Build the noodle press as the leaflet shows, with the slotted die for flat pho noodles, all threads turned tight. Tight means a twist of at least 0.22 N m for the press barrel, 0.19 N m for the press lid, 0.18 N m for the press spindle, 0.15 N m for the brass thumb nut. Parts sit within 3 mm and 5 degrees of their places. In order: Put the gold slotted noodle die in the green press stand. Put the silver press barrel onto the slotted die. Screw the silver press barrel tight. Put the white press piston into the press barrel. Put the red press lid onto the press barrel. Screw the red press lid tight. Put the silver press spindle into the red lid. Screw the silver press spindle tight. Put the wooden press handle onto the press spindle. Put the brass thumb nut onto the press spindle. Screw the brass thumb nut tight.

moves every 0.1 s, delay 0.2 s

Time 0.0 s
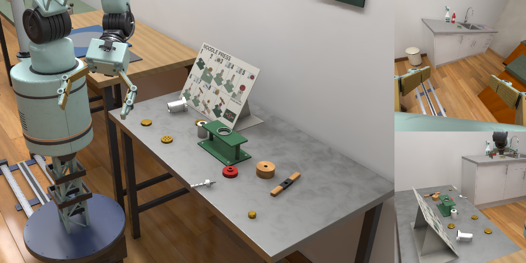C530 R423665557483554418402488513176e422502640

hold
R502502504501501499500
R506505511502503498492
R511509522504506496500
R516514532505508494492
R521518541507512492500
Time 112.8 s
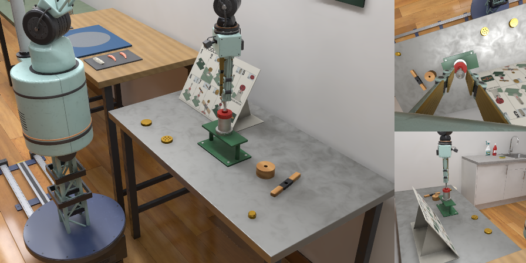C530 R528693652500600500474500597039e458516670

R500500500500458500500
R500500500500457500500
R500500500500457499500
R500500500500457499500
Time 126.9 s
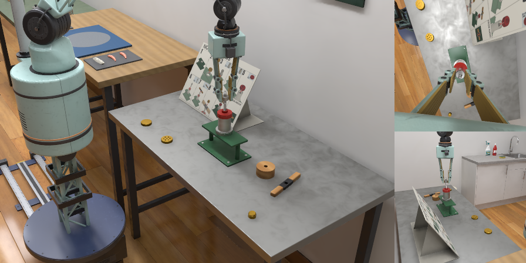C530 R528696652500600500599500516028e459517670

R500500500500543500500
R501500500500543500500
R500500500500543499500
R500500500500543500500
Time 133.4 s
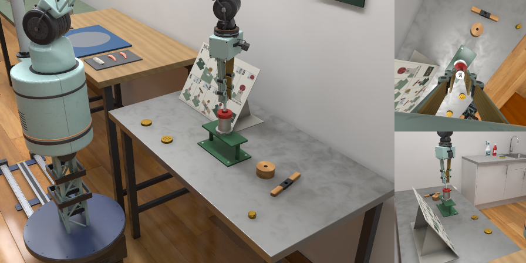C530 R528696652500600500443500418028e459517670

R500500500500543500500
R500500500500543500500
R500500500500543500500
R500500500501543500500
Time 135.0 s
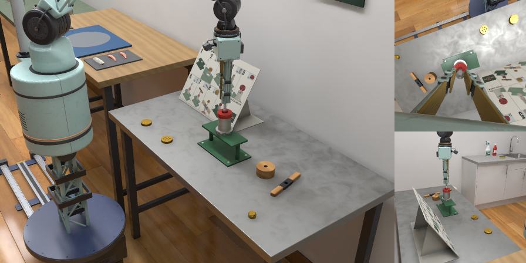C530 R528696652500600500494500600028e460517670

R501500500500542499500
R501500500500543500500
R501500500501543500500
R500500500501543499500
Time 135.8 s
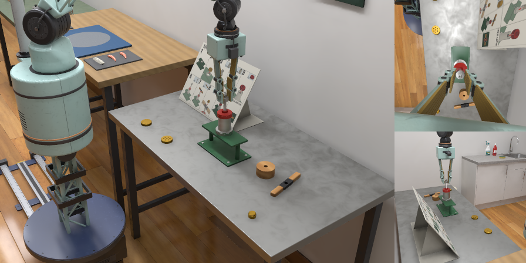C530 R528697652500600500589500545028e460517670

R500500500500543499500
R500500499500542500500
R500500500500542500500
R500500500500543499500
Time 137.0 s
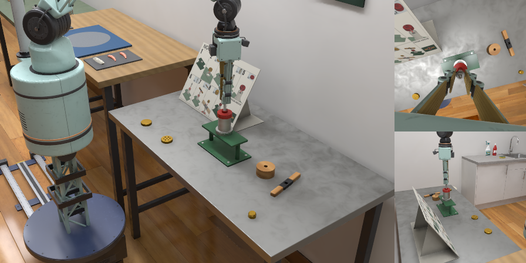C530 R528697652500600500511500401028e460518670

R500500500500504500500
R500500500500501500500
hold
hold
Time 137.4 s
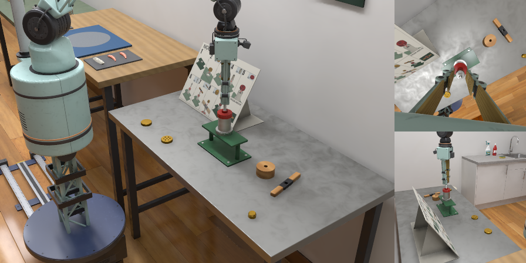C530 R528697652500600500492500400039e460518670

hold
hold
R500500500500483500500
R500500500500466500500
R500500500500457500500
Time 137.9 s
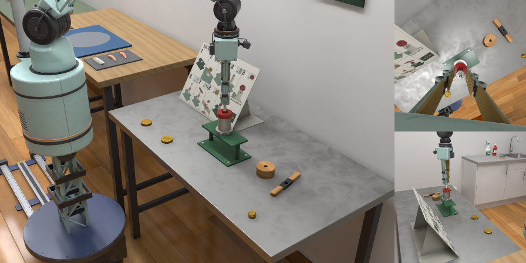C530 R528697652500600500492500400039e460518670

R500500500500457500500
R500500500500457500500
R500500500500457500500
R500500500500457500500
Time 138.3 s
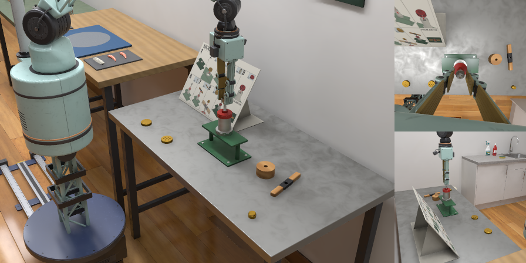C530 R528697652500600500552500414039e460518670

R500500500500458500500
R500500500500458500500
R500500500500458500500
R500500500500457500500
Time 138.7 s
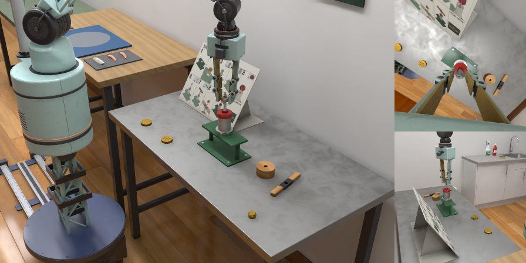C530 R528697652500600500588500453039e460518670

R500500500500457500500
R500500500500457500500
R500500500500458500500
R500500500500458500500
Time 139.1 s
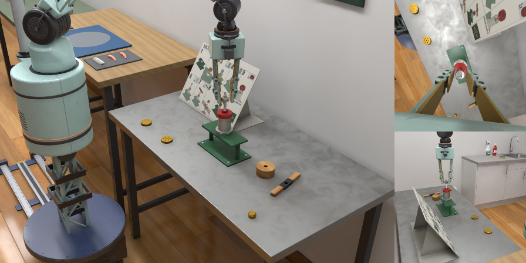C530 R528697652500600500598500521039e460518670

R500500500500457500500
R500500500500457500500
R500500500500457500500
R500500500500458500500
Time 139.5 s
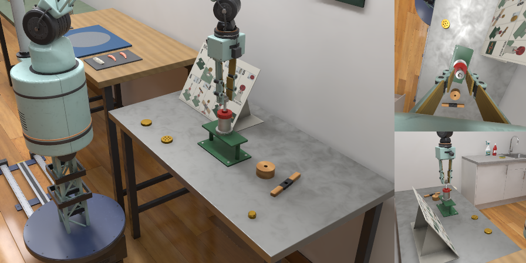C530 R528697652500600500573500568039e460518670

R500500500500458500500
R500500500500457500500
R500500500500457500500
R500500500500458500500
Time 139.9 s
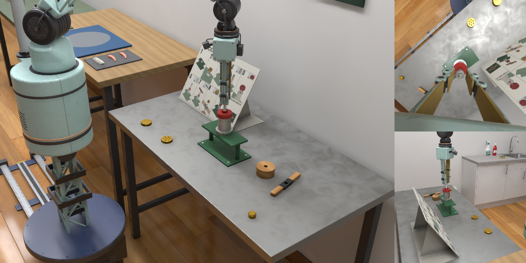C530 R528697652500600500513500599039e460518670

R500500500500458500500
R500500500500457500500
R500500500500457500500
R500500500500458500500
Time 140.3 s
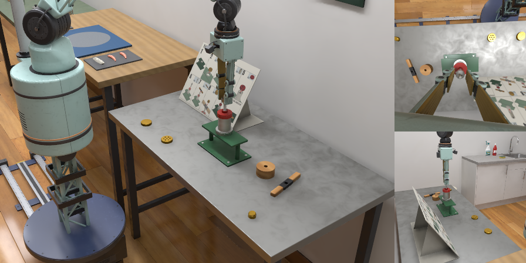C530 R528697652500600500453500588039e460518670

R500500500500458500500
R500500500500457499500
R500500500500459499475
R500499499500472500500
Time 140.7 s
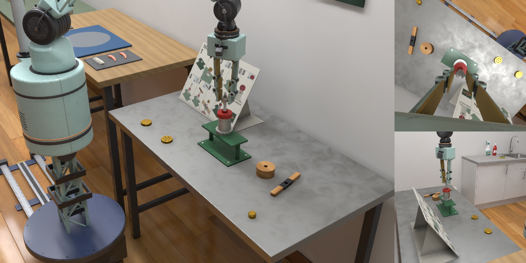C530 R528697652500600500411500545039e460518670

R500500500500487500500
R500500500
R500500500500500500500
hold
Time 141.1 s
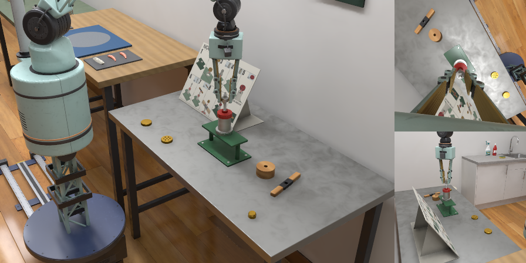C530 R528697652500600500401500512029e460518670

hold
hold
hold
R500500500500516500500
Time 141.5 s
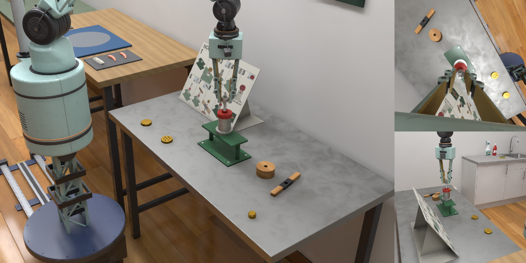C530 R528697652500600500401500512029e460518670

R500501500500533500500
R500501500500541500500
R500501500500541500500
R500501500500541500500
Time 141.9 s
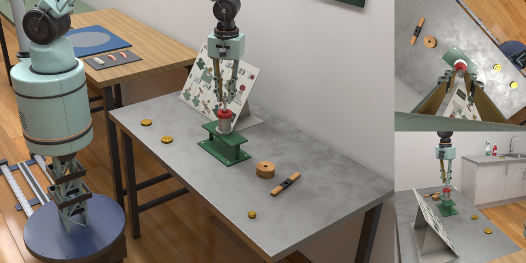C530 R528697652500600500409500541029e460518670

R500501500500541500500
R500501500500541500500
R500501500500541500500
R500501500500541500500
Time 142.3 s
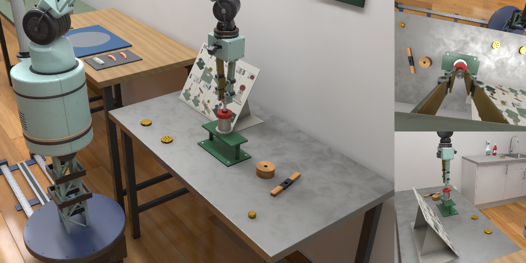C530 R528697652500600500447500585029e460518670

R500501500500541500500
R500501500501541500500
R500501500501541500500
R500501500500541500500
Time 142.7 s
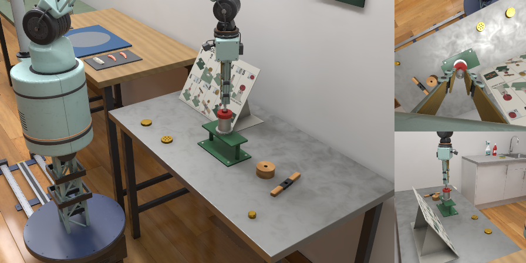C530 R528697652500600500504500600029e460518670

R500501500500541500500
R500501500501541500500
R500501500501541500500
R500501500500541500500
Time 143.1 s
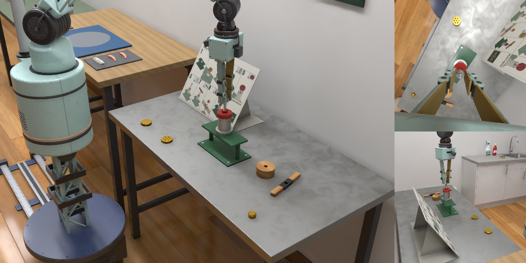C530 R528697652500600500559500581029e460518670

R500501500500541500500
R500501500500541500500
R500501500500541500500
R500501500500541500500
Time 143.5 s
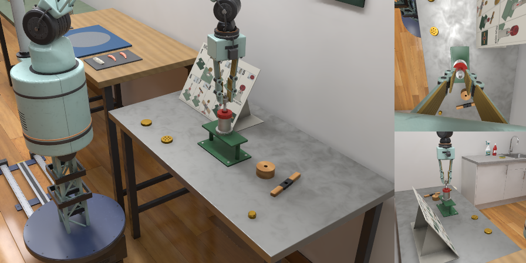C530 R528698652500600500594500534029e460518670

R500501500500541500500
R500501500500541500500
R500501500500541500500
R500501500500541500500
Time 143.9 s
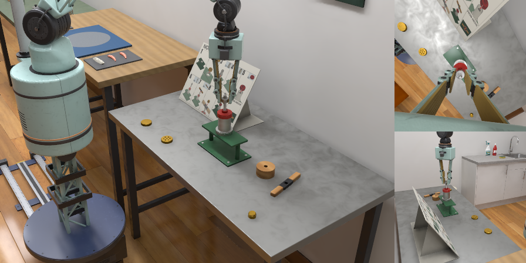C530 R528698652500600500597500475029e460518670

R500501500500541500500
R500501500500541500500
R500501500500539500500
R500501500500530500500
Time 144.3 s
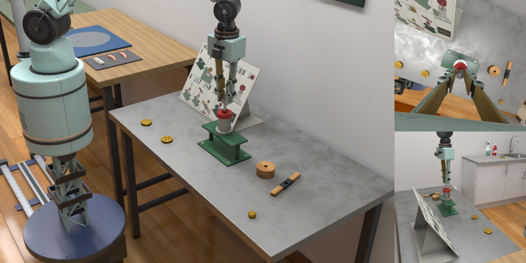C530 R528698652500600500567500426029e460518670

R500501500500521500500
R500501500500515500500
R500501500500513500500
R500501500500511500500
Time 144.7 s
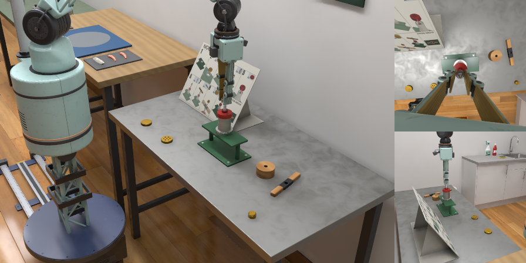C530 R528698652500600500534500406029e460518670

R500501500500510500500
R500501500500508500500
R500501500500506500500
R500501500500504500500
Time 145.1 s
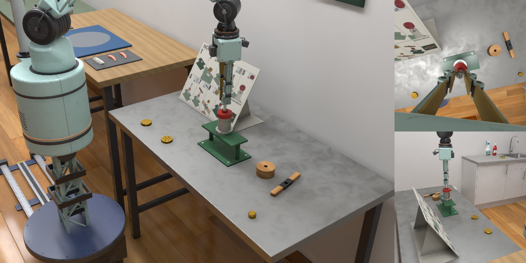C530 R528698652500600500520500402029e460518670

R500501500500503500500
hold
R500501500500502500500
hold
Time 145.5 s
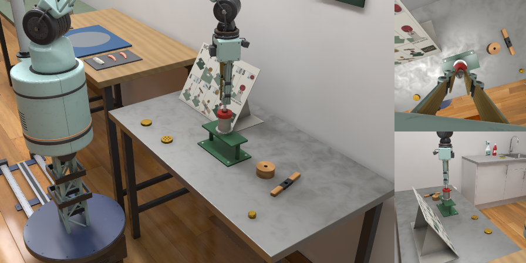C530 R528698652500600500516500401029e460518670

hold
R500501500500501500518
hold
hold
hold
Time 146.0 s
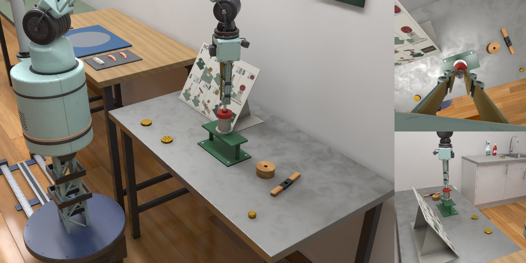C530 R528698652500600500515500401029e460518670

hold
hold
R500498500
R500491500
R500483499500500499500
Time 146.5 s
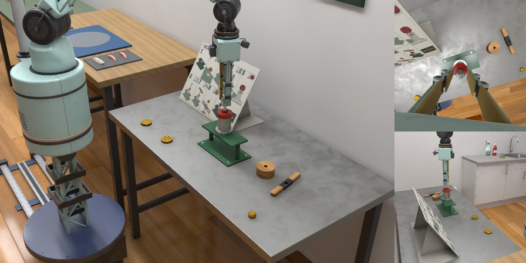C530 R528698652500600500514500401047e461518670

R498473492499499497500
R498467482498497493500
R505468467494495485500
R514475455491494477500
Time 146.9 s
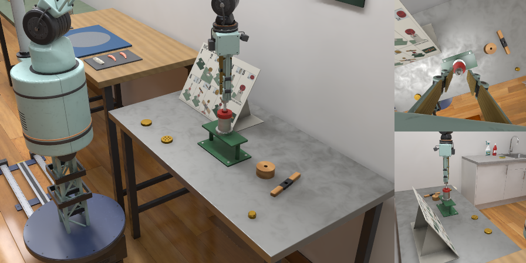C530 R528692651502600499514499401047e456514670

R527484450489492477500
R536492449489492482500
R543507452490491489500
R543520455491490494500
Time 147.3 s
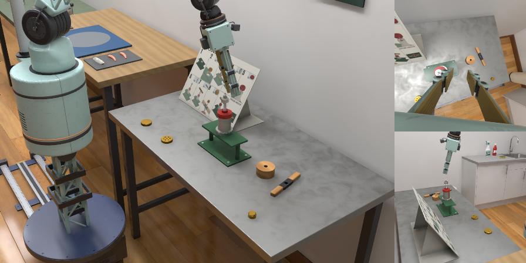C530 R535680632531594490522482404047e443506666

R541532459491490498500
R539540464492489499500
R536546468492489500500
R533549468493489500500
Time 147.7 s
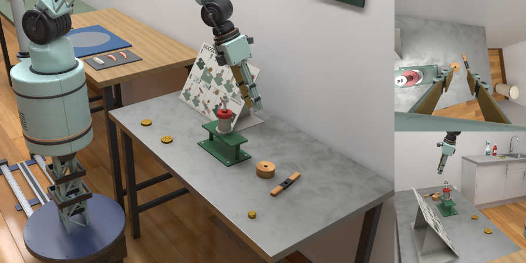C530 R552689615538591485534471411047e453515657

R533552472493489501500
R531553474494489502500
R526548478498490507500
R521540482502492513500
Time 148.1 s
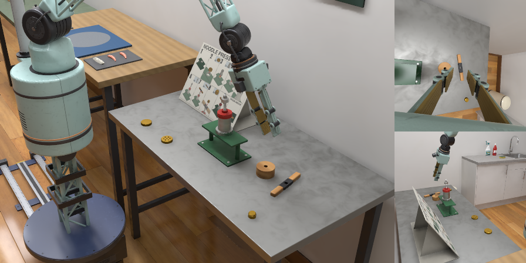C530 R566709603537591483549465420047e469534647

R517532486505493516500
R514528489505494516500
R512525491505495515500
R512525492505495513500
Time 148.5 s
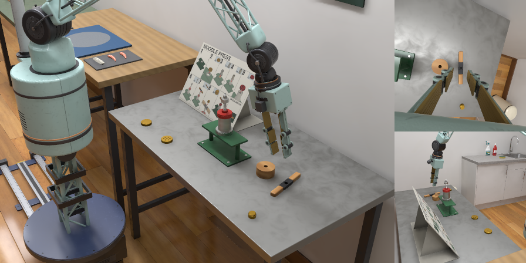C530 R575724597520598491564480426047e481554639

R512527491504495510500
R511529491503494507500
R509528494
R506524497500498500500
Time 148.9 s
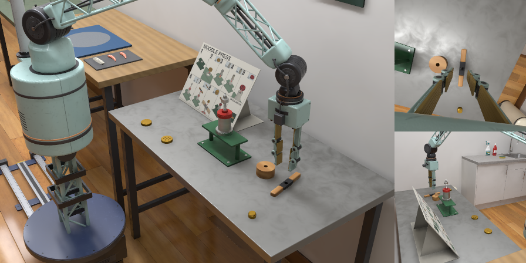C530 R580734593501600499571499430047e491577634

R502515499
R500508500
hold
hold
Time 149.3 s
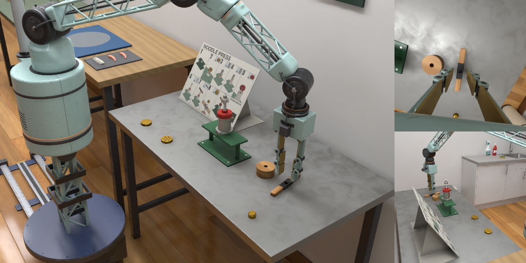C530 R582742592499600501574501432047e495589632

hold
hold
hold
R500506500
R500512500
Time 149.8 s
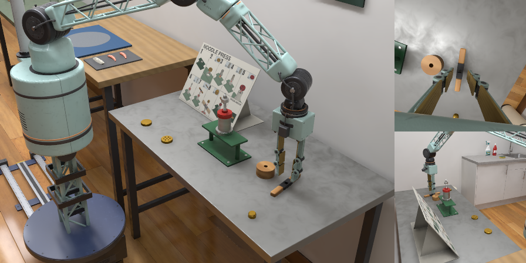C530 R581743592500600500573500432047e495588632

R500519500
R500520500
R499517500
R499513500
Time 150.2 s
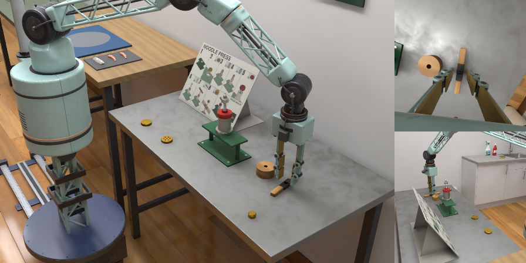C530 R581748591500600500573500432047e496592631

R500505499
hold
R500500500
R500500501500500500460
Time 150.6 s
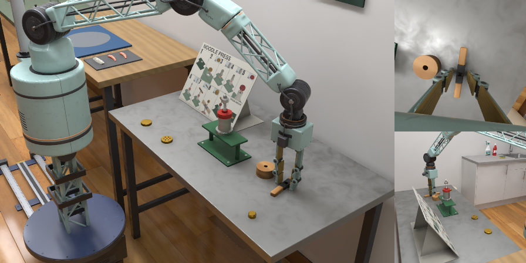C530 R581753591500600500573500432047e497595631

R500500500500500500460
R500500500500500500460
R500500500500500500467
hold
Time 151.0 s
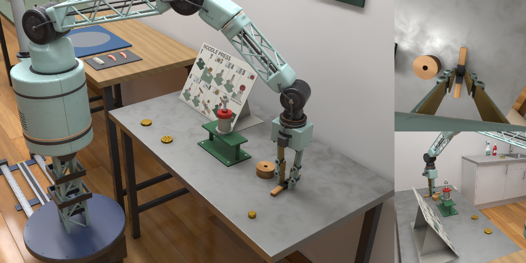C530 R581753591500600500573500432026e497595631

hold
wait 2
R500492500
R499482500
R497471503499498498500
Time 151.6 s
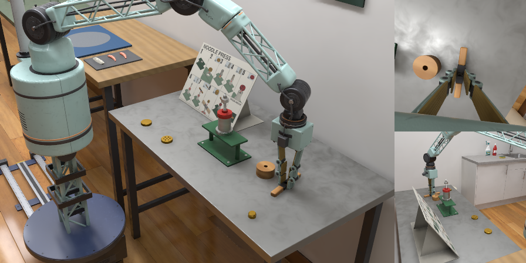C530 R581753591500600500574500432023e497595631

R495468505497495495500
R494468508495492491500
R493470509493491488500
R492472510492491486500
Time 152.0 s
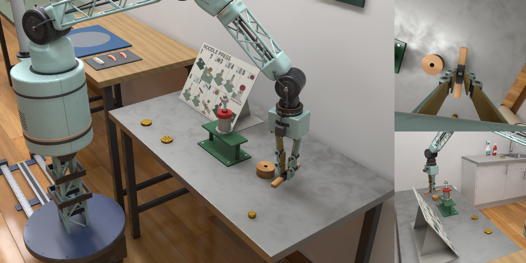C530 R580741593506600497576493436023e494584633

R491472511491491485500
R488467513490489485500
R486461516489487487500
R482453521490484494500
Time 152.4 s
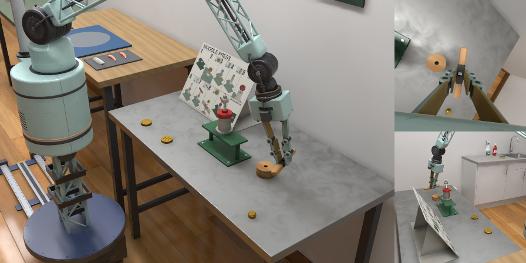C530 R577730597529595487580469449023e485561639

R478448527492481501500
R474448531493480506500
R471452535494479507500
R468460539494479508500
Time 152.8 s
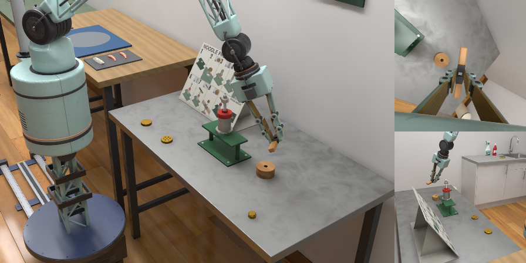C530 R570713605541589482585455471023e474540647

R464467543495479509500
R461474547496478511500
R460479548498478514500
R463483544502480520500
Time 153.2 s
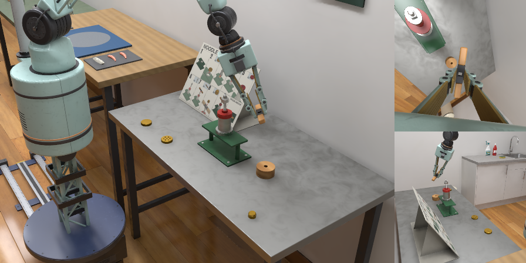C530 R554694623538591485592462506023e460521657

R467485540505482526500
R469485538507481526500
R469485538506481522500
R473492532504484514500
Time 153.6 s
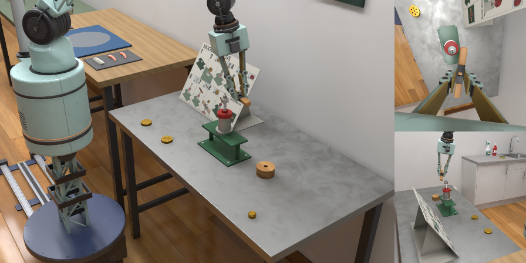C530 R538687640516598494594487533023e453512667

R482502522502489507500
R491509511502494503500
R497507504502498502500
R500503501
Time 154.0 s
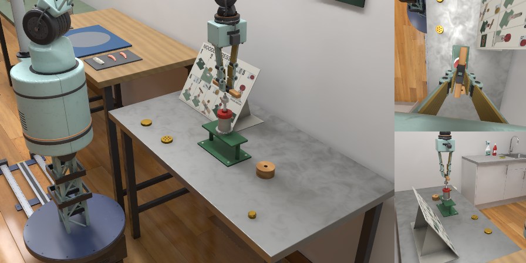C530 R529684651501600499587500550023e452511672

hold
hold
hold
hold
R500504500500499499500
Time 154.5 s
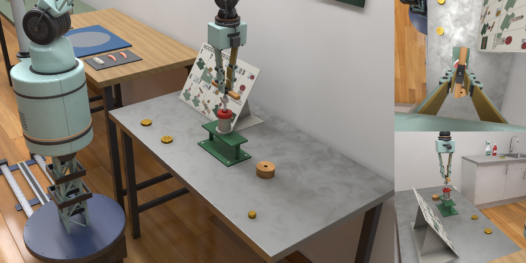C530 R528686652500600500586500551023e454512672

R500507500499498499500
R500509499499498499500
R500508500
R500506500
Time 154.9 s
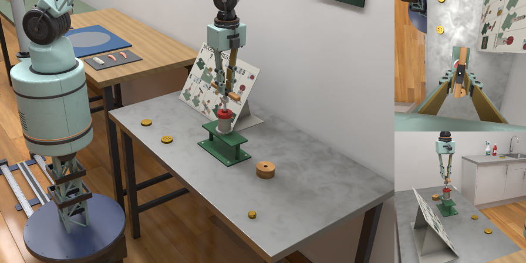C530 R528688652500600500585500553023e454513672

R500503500
hold
R500500500
hold
